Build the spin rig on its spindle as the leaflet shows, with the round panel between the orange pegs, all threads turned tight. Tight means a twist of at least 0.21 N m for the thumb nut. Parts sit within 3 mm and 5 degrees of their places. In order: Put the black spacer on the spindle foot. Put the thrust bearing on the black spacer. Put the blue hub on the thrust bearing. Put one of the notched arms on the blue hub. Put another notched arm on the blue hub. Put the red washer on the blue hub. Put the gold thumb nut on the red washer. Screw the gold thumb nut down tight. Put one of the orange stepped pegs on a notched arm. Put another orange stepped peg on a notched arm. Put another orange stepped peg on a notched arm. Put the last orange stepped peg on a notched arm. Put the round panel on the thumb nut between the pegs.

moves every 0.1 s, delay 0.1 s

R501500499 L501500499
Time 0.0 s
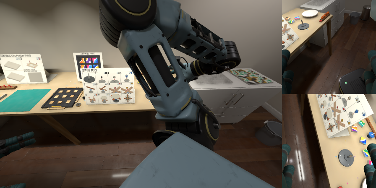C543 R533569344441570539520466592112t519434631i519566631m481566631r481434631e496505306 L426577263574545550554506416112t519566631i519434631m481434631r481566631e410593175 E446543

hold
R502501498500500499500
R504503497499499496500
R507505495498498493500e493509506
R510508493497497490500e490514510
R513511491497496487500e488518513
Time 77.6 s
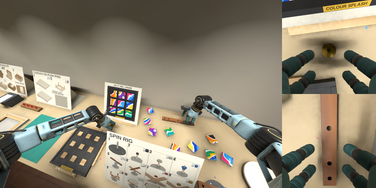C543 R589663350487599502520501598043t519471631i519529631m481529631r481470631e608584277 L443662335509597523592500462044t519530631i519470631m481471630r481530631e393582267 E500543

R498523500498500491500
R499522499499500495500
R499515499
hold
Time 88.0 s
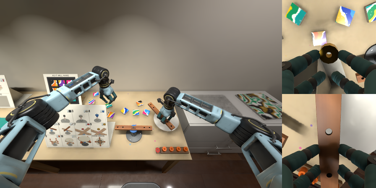C543 R540640335500600500585500553023t519480630i519520630m481520630r481481630e599583285 L446624362500600500595500467025t518520631i519479631m481487629r481512629e415569291 E500543

R435493474500520500500
R435493474500520500500
R436494474501520500500
R436496474501520500500
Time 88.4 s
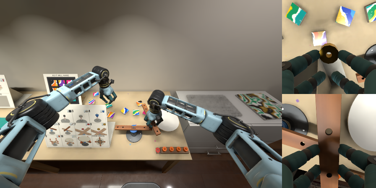C543 R519638327501600500594499533023t519480630i519520630m481520630r481481630e587586289 L446624362500600500595500467025t518520631i519479631m481487629r481512629e415569291 E500543

R436499474500521500500
R437502474500520501500e448512503
R445506477500518501500
R456507481500514501500
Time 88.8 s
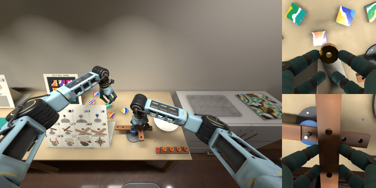C543 R497638318501600499600499508023t519480630i519520630m481520630r481481630e568591292 L446624362500600500595500467025t518520631i519479631m481487629r481512629e415569291 E500543

R472506487501509501500
R487503493501505501500
hold
hold
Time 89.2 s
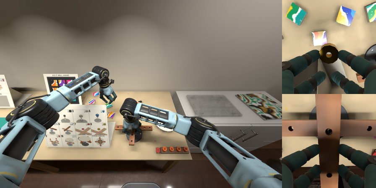C543 R490640315501600500600499500023t519480630i519520630m481520630r481481630e562592291 L446624362500600500595500467025t518520631i519479631m481487629r481512629e416569291 E500543

hold
hold
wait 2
R502499499 Li500511496
hold
